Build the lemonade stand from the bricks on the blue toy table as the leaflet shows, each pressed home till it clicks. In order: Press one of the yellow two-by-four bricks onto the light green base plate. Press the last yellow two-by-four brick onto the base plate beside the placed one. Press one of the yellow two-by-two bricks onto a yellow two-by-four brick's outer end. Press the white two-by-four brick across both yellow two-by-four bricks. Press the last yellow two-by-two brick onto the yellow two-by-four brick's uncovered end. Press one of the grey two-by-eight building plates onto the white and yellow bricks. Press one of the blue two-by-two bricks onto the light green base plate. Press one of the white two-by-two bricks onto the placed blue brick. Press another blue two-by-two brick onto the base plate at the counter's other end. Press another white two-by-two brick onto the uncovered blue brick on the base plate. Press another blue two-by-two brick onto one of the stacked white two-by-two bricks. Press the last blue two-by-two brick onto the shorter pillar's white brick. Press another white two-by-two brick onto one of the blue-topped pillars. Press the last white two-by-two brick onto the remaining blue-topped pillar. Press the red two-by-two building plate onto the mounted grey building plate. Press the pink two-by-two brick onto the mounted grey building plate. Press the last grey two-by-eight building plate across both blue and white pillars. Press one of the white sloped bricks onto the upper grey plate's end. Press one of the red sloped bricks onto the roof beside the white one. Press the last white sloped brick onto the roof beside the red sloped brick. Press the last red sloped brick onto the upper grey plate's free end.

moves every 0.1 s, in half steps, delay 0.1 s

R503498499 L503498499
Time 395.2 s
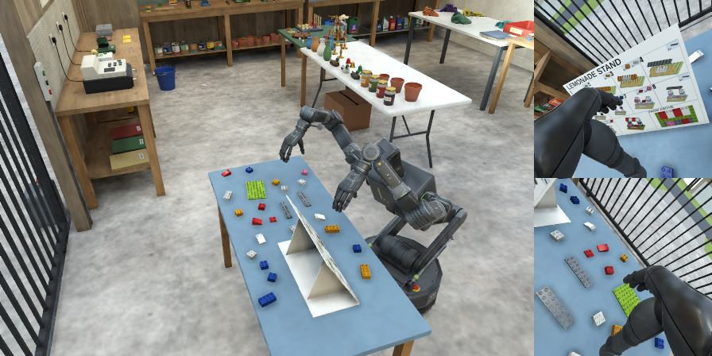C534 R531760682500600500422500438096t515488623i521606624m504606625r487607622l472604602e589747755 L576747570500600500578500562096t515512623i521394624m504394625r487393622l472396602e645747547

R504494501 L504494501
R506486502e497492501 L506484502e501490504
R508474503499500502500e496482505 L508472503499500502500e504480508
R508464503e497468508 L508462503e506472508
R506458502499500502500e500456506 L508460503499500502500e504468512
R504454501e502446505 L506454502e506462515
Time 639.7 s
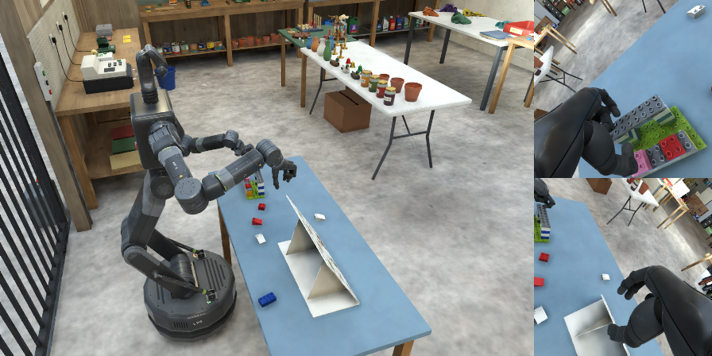C534 R512724572500600500559500581048t514515624i524578625m506578625r490540566l478539560e436696514 L478786690500600500402500480028t516482607i516424608m506456574r490460566l478460559e384760715

Li500499502m500500501
Lt501504508i500493510m499499512
Lt502514515i502482516m499490532
Lt500523515i505476513m499461546
Lt498524507i507482505m501441535
Lt500515500i503495500m501451515
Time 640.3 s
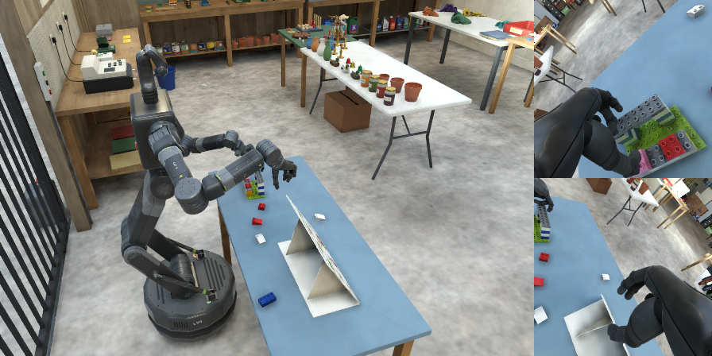C534 R512724572500600500559500581048t514515624i524578625m506578625r490540566l478539560e436696514 L477786689500600500402500480059t518497622i518403625m505444610r490460566l479461560e384760715

Lt499507499i503498499
Lm501492499
hold
Lt499491501i501507501m500504500
Lt500485501i500513501m500510500
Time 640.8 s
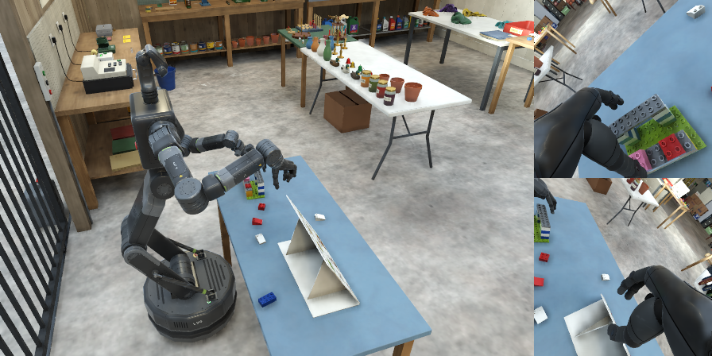C534 R512724572500600500559500581048t514515624i524578625m506578625r490540566l478539560e436696514 L477786689500600500402500480096t515513623i524395624m507394625r490460566l479461560e384760715

Lt500485501i500515501m500513500
Lt500487500i500513500m500513500
Lt500486500i500512500m500512500
Lt500487500i500512500m500512500
Lt500495500i500505500m500512500
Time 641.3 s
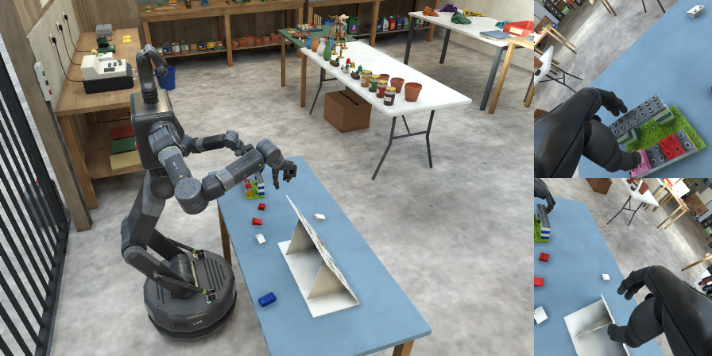C534 R512724572500600500559500581048t514515624i524578625m506578625r490540566l478539560e436696514 L477786689500600500402500480062t515491624i524416625m506412625r490460566l479461560e384760715

Lt500497500i500505500m500506500
Lt500498500i500504500m500505500
Lt500497500m500503500
Lm500502500
Lt500488498i499506499m500506499r500500498l500500498
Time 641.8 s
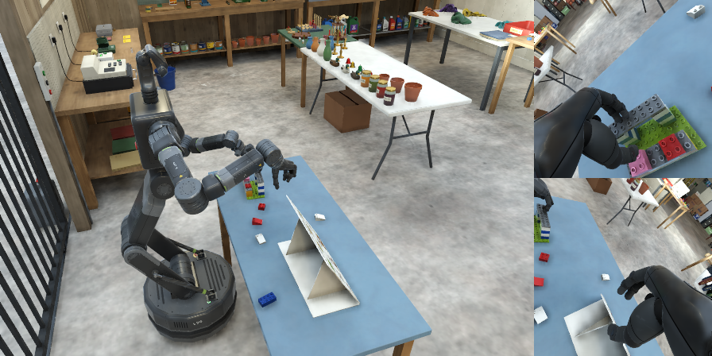C534 R512724572500600500559500581048t514515624i524578625m506578625r490540566l478539560e436696514 L477786689500600500402500480043t515483624i524425625m506424625r490460566l479461560e384760715

Lt500497500i500502500m500501500r501500500l501500500
Lt500502500i500498500r500500501l500500501
Lr500500501l500500501
hold
hold
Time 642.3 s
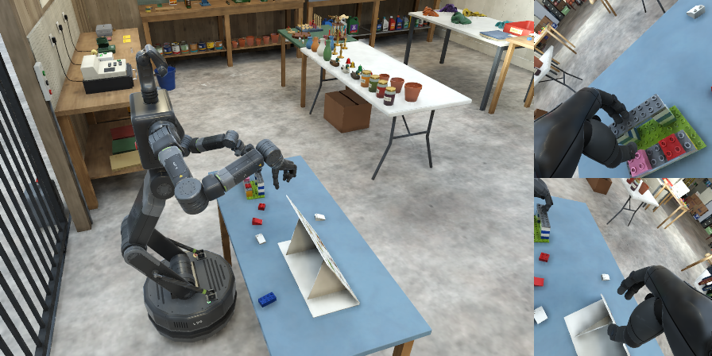C534 R512724572500600500559500581048t514515624i524578625m506578625r490540566l478539560e436696514 L477786689500600500402500480039t515480624i523426625m506426625r490460566l479461560e384760715

hold
L500502500498502499500
L500508500
L497512501
L497512501
L497510501
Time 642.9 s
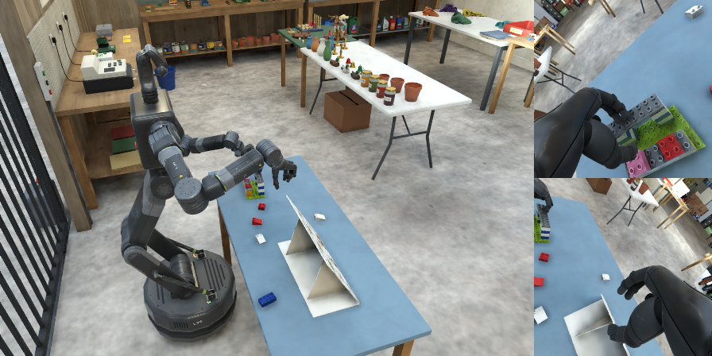C534 R512724572500600500559500581048t514515624i524578625m506578625r490540566l478539560e436696514 L478787689500600500402500480040t515481624i523425625m506426625r490460566l479461560e383760715

L499510502
L497512501499500502500
L497518503501500504500
L495524503m500498501
L492530504502500507500
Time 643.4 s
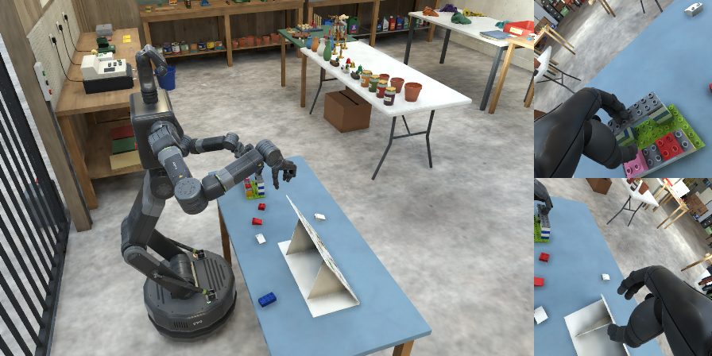C534 R512724572500600500559500581048t514515624i524578625m506578625r490540566l478539560e436696514 L478789689500600500402500480040t515481624i523426625m507427624r490460566l479461560e383760715

L492530504i501499501
hold
L492526504499500508500m499497502
Lm499496502
hold
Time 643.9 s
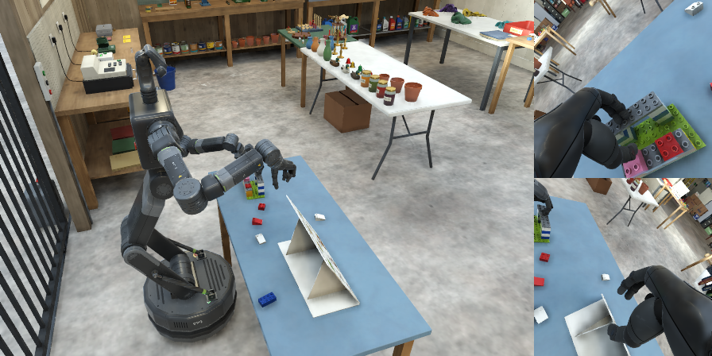C534 R512724572500600500559500581048t514515624i524578625m506578625r490540566l478539560e436696514 L478790689501600500402501480039t515481624i523427625m507427625r490460566l479461560e382760715

Li501498502
Lm499495502
Ri499501500m500499500
Rt500494501i498508502m499490497 Li502497501
Rt500484501i495516501m499475480 Lm499494501
Rt501477500i495522499m500469461
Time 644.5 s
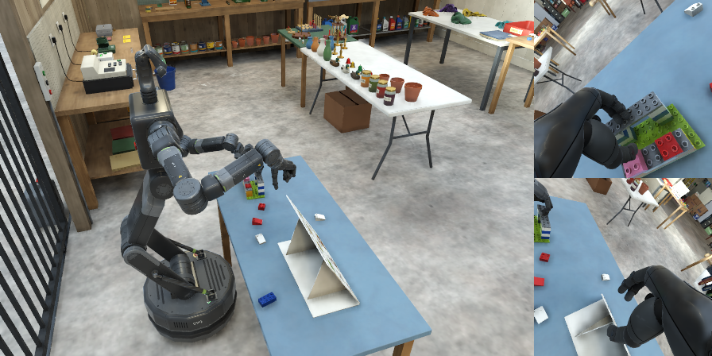C534 R512724572500600500559500581051t514511625i522584627m506570622r490540566l478539560e436696514 L477790689501600500402501480039t515481624i523427626m507427625r490460566l479461560e382760715

Rt501480497i494517497m500480458
Rt500488498i496510498
Lm499494501
Rm501499496 Li502497500
Lm499493501
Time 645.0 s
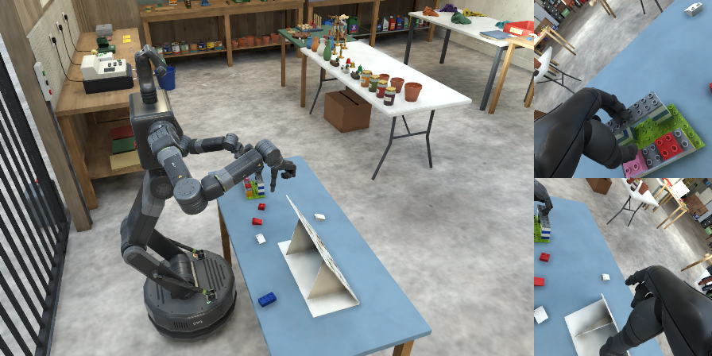C534 R512724572500600500559500581071t515488623i516605624m506544576r490540566l478539560e436696514 L477790689501600500402501480040t515481624i523426626m507427625r490460566l479461560e382760715

Rm500500499 Li503497501
Rt500505501i499496501 Lm498493502
R492520510500490500500t500511501i499487502 L497510503500500506500
R479552518500478500500t501514501i500482496 L499490502499500504500
R464588526502464501500t500512497i500486493 L503478503499500502500
R453610533503454499500t500511491i500494494 L503472503500500500500
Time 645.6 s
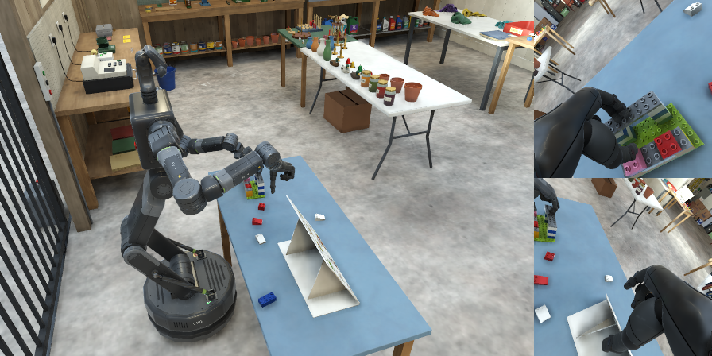C534 R510728573500600500554500584054t515499624i515591624m506544574r490540566l478539560e435696514 L477789689500600500402500481043t515481624i525423626m505423626r490460566l479461560e382760715

R446620535505450497500t500505493i500496493 L498464506i498502499m501503499
R442624536504448499500t500502495 L489452513500504500500m502505499
R444626534504448499500t500502498i500499500 L474452542500508500500i498502499m501505499e487486546
R449626534503448499500t500507497i501496501m500500498r500500499l500501499 L451468577500512500500
R454630531503446499500t500502497i500501500m501500500r500501500l501500500 L435480601499514502500
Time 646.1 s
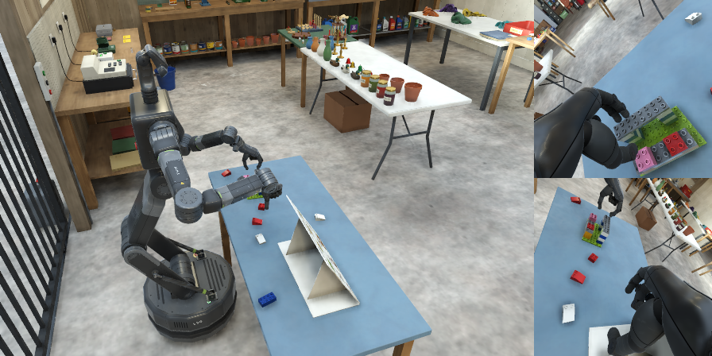C534 R497759581500600504514496599038t515510616i515582615m506544575r490540566l478539560e432708515 L475780692501600500401501483042t515481624i524425625m506424626r490460566l479461560e383759718

R460632527504446499500t500503500i500496498m500500499r500500499l501500499 L429486607499516502500
R471636518504446501500t500506500i500492497m500500497r500500497l500500497 L431486606500516500500
R482636511502448501500t500497500i500502499m500500499r500500499l500500499 L432488604500516500500
R491618508502456501500t500496498i500505500m500500502r500500502l500500501 L432490604500516500500
R496594505502468501500r500500502 L431490606500516500500
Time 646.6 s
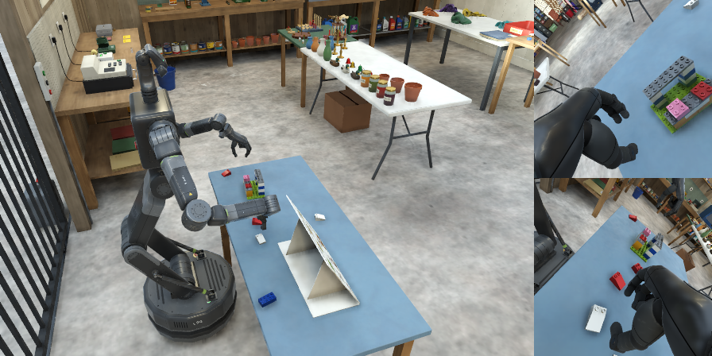C534 R488793587497600507468493595029t515516614i515576613m506544572r490540564l479539557e435729529 L459776718500600500400500496041t515481624i524426625m506425625r490460566l479461560e362750740

R499554502501484498500 L432490604500516500500
R500522500499494497500l500500501 L433488602499514502500
L442488586499512502500
L455492565500510500500
L475496536500506500500
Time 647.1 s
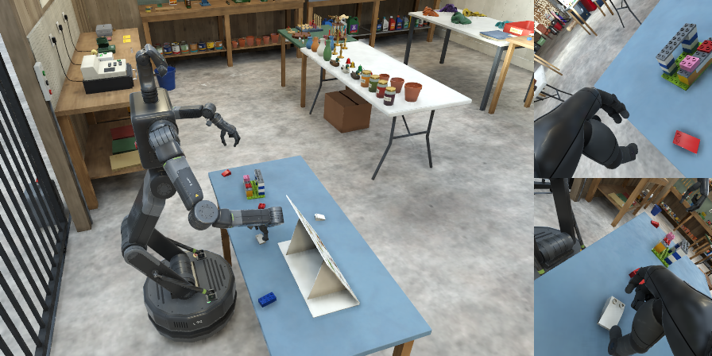C534 R488806588496600507454492588037t515511613i515582614m506544574r490540566l478539560e438736537 L442773743500600500400500509041t515481624i524426625m506425625r490460566l479461560e341729756

L491498516
hold
hold
hold
hold
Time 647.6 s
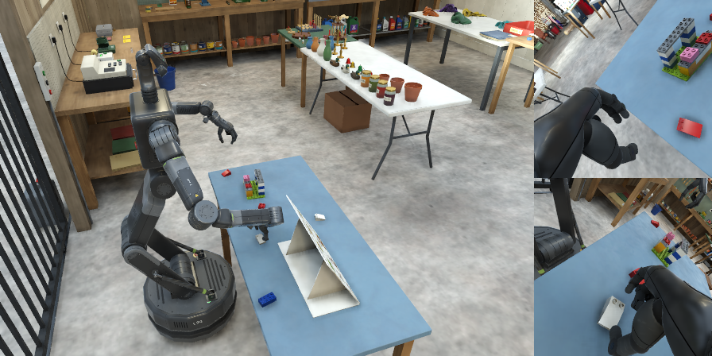C534 R488806588497600507454492589037t515511613i515582614m506544574r490540566l478539560e438736537 L439773748500600500401500512041t515481624i524426625m506425625r490460566l479461560e338724758

hold
R501500498 L503498499
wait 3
R498502499
R498510499
R500524500
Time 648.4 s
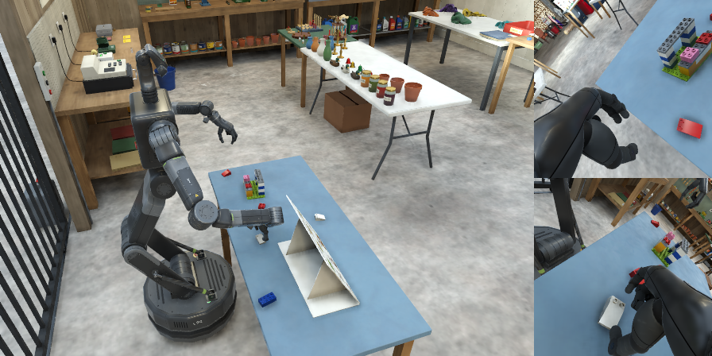C534 R488806587497600507454492589037t515511613i515582614m506544574r490540566l478539560e438736537 L439773748500600500401500512041t515481624i524426625m506425625r490460566l479461560e338724758

R500534500
R500532500
R500526500
R502516501500500500500
R500512500
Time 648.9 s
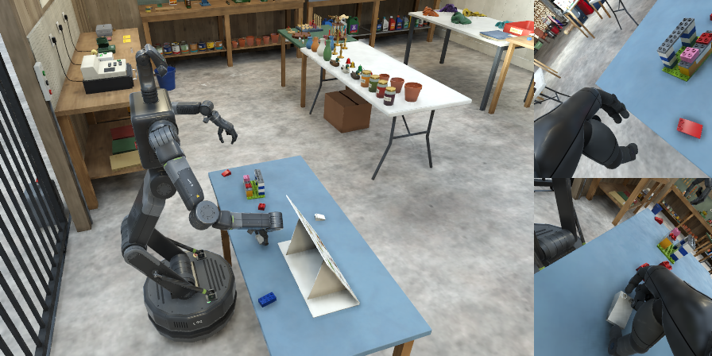C534 R488813587496600507454492589037t515511613i515582614m506544574r490540566l478539560e438738540 L439773748500600500401500512041t515481624i524426625m506425625r490460566l479461560e338724758

hold
hold
Rt499500500 L501500498
hold
hold
R499510502t501505495i501496494
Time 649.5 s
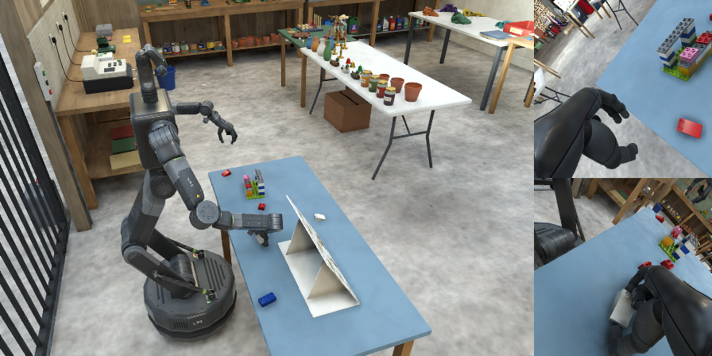C534 R488815587497600507454493589036t515512612i515582614m506544574r490540566l478539560e438739541 L439773748500600500401500512041t515481624i524426625m506425625r490460566l479461560e338724758

R499514502
R499514502t501504496i501496496
Rt500504499i500496499
Rt500505499
Rt501503500i500499500
